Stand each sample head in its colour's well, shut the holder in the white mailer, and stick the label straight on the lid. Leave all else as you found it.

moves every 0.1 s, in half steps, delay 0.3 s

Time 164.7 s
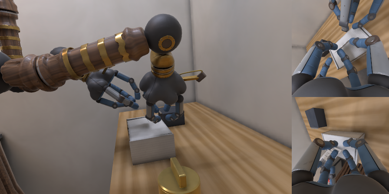C511 R510540391498580560431542441029t500476679i525500679m501525679r475500679e407493353 L484532408576564512515501401090t500552679i525500678m500442679r507501668e345502457

Lr491504505
Lr489510507
Lr489511508
Lr493511506
Lr500509502
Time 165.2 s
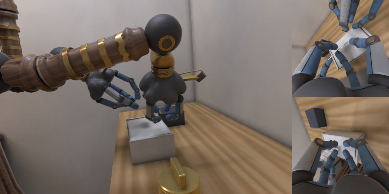C511 R510540391498580560431542441029t500476679i525500679m501525679r475500679e407493353 L484532408576564512515501401090t500552679i525500678m500442679r503495667e345502457

Lr508503497
R502498500500498500500 L502500502r511496494
R512498495500494500500 L518502503504500500500t500498499r513489491
R521496490500492500500 L534506504506500502500t500499499r512490490
R525498488500490500500 L546508503508500501500r508490492
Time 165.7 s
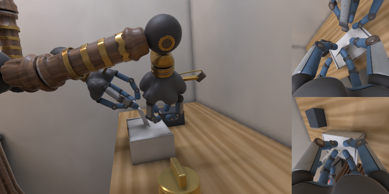C511 R510540391498580560432542441029t500476679i525500679m501525679r475500679e407493353 L484532408576564512515501401091t500553679i525500678m500442679r499508672e345502457

R521498490500492500500 L546508505508498501500t500501500r501493496
R510496495500496500500 L530512504506498502500r492497504
L510514501r489504508
L492510501r486510511
R494498502 L480508499498502498500r487511509
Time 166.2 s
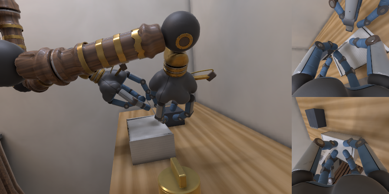C511 R516540388493580560436543436029t500476679i525500679m501525679r475500679e415489354 L495534409575564517516507402090t500552678i525500678m500442679r511493661e355502455

L474512498496502498500r489511507
L474516498r496508503
L472522496496500500500r506502498
L472526496494500500500r511494495
L472526498494500498500r511490494
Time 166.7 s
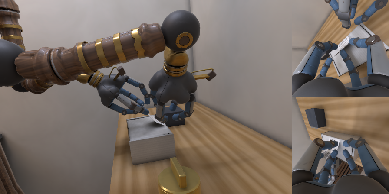C511 R515540388493580560436543436029t500476679i525500679m501525679r475500679e416489354 L492538408575564515515506401090t500552678i525500678m500442679r493506674e353502455

L474528498496500498500
L478526498496502498500
L482524499496502500500
L488518501496500500500
L492512501
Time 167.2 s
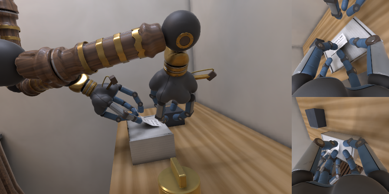C511 R515540388493580560436543436029t500476679i525500679m501525679r475500679e416488354 L485546407576564512515502401091t500552679i525500678m500442679r504499669e346502457

hold
hold
R489502519498500498500i498500499m499499500r501500500 L500498500
R481506537494500498500i497500499
R474510552492500497500t500507497i488500494m500489495r511500495 L502500502
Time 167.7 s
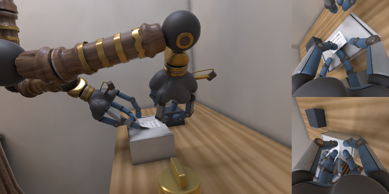C511 R515540388493580560436543436029t500476679i525500679m501525679r475500679e416488354 L483550407576564511514500401091t500552678i525500678m500442679r505498668e343502458

R470512562490500497500t500502500i498500500m500498500r502500500 L502500502
R468514564490500497500t500503499i495500498m500494498r506500498 L502498502
R468514564490500495500t500510495i485500492m500485492r515500492
R468514562490500497500t500499500i501500500m500501500r500501500
R470516556492500497500t500506497i492500496m500492496r508500496
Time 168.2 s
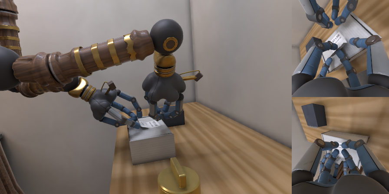C511 R510543401495584554437539433020t500479677i519500677m500519677r481500677e410491357 L484550407576564511514500401091t500552678i525500678m500442679r505498668e344502457

R479520538494500496500t500494504i509500505m500509505r491501505
R483526517t500500501i500500501m500499500r500500501
R488524507t500505498i492500496m500491496r508500496
R490518505t500498502i505500503m500505503r495500503
R494510502
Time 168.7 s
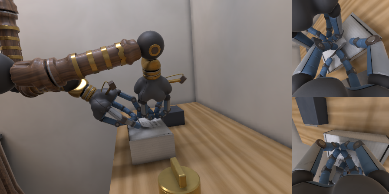C511 R503549414498588547438535430013t500482677i515500675m500515676r485500675e403493359 L484550407576564511514500401091t500552678i525500678m500442679r505498668e344502457

Rm500509504
Rt500498501m500507503
Ri506501503m500507503r499500500
Ri507501503
R500502498500502500500i508501504m501508504
